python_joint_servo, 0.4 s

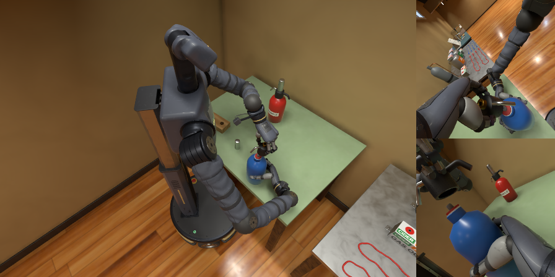R joints 27 33 -62 68 136 -80 -38, 317 -75 861, -87 47 -17, 46 88 9, 95, tips 15 -8 124, 21 106 124, 4 98 125, -12 99 122, -28 96 107. L joints 47 14 -64 130 38 -94 33, 343 -73 1036, 1 0 -100, -55 84 -1, 41, tips 15 -17 124, 24 -74 125, 5 -73 125, -10 -42 56, -22 -42 51. Torso joints 779. Base. Camera 140 -681 1933, -4 61 -79, 99 -5 -9
right.servo_j([0.475, 0.584, -1.079, 1.193, 2.369, -1.399, -0.660])
right.gripper.move(0.095)
right.move_thumb(0.015, -0.008, 0.124)
right.move_index(0.021, 0.106, 0.124)
right.move_middle(0.004, 0.098, 0.125)
right.move_ring(-0.012, 0.099, 0.122)
right.move_little(-0.028, 0.096, 0.107)
left.servo_j([0.826, 0.238, -1.122, 2.268, 0.662, -1.636, 0.572])
left.gripper.move(0.041)
left.move_thumb(0.015, -0.017, 0.124)
left.move_index(0.024, -0.074, 0.125)
left.move_middle(0.005, -0.073, 0.125)
left.move_ring(-0.010, -0.042, 0.056)
left.move_little(-0.022, -0.042, 0.051)
torso.move(0.779)
base.move(0.000, 0.000, 0.000)

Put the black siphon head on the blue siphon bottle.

right.servo_j([0.473, 0.586, -1.078, 1.198, 2.367, -1.396, -0.662])
right.gripper.move(0.080)
right.move_thumb(0.015, 0.026, 0.127)
right.move_index(0.021, 0.087, 0.128)
right.move_middle(0.004, 0.082, 0.124)
right.move_ring(-0.012, 0.097, 0.122)
right.move_little(-0.028, 0.095, 0.107)
left.servo_j([0.803, 0.214, -1.166, 2.301, 0.628, -1.651, 0.599])
left.gripper.move(0.026)
left.move_thumb(0.018, -0.049, 0.116)
left.move_index(0.022, -0.056, 0.121)
left.move_middle(0.006, -0.059, 0.121)
left.move_ring(-0.010, -0.042, 0.057)
left.move_little(-0.021, -0.042, 0.051)
